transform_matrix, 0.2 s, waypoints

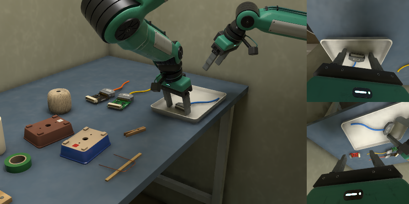R 442 240 137, 36 36 -86, -71 71 0, 74. L 338 374 20, 19 -23 -95, 77 64 0, 70. Camera -671 555 493, 91 -9 -41, -9 -100 2
right matrix: -0.608 -0.708 0.358 0.442 -0.610 0.706 0.360 0.240 -0.508 0.000 -0.861 0.137; gripper: 0.074
left matrix: -0.611 0.767 0.194 0.338 0.732 0.641 -0.231 0.374 -0.302 0.001 -0.953 0.020; gripper: 0.070

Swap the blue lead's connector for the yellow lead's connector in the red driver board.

right matrix: -0.609 -0.706 0.362 0.442 -0.609 0.708 0.358 0.241 -0.509 -0.002 -0.861 0.137
left matrix: -0.608 0.771 0.187 0.339 0.737 0.636 -0.228 0.379 -0.295 -0.001 -0.956 0.044; gripper: 0.076
